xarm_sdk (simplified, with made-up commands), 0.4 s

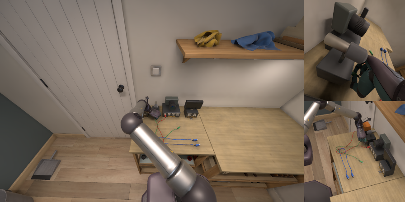R 624 136 31, 14 -1 -99, -9 -100 0, 1, tips 15 35 106, 19 57 108, 7 45 63, -10 43 56, -22 42 51. Base. Camera 26 158 801, 73 2 -69, 3 -100 0
arm.set_servo_cartesian([623.9, 135.5, 31.1, -179.8, -8.2, -5.1])
arm.set_gripper_position(5)
arm.move_thumb(15.2, 35.2, 105.8)
arm.move_index(18.7, 56.8, 108.4)
arm.move_middle(6.7, 44.9, 63.0)
arm.move_ring(-10.3, 43.0, 56.2)
arm.move_little(-21.7, 41.6, 51.0)
base.move(0.0, 0.0, 0.0)

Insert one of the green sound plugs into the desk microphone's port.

arm.set_servo_cartesian([623.6, 136.0, 31.0, -179.8, -8.2, -5.0])
arm.set_gripper_position(116)
arm.move_thumb(16.7, 27.1, 107.5)
arm.move_index(17.5, 66.0, 107.4)
arm.move_middle(6.7, 43.2, 70.2)
arm.move_ring(-10.3, 40.4, 61.3)
arm.move_little(-21.2, 39.5, 54.6)
base.move(0.1, 0.0, 0.0)
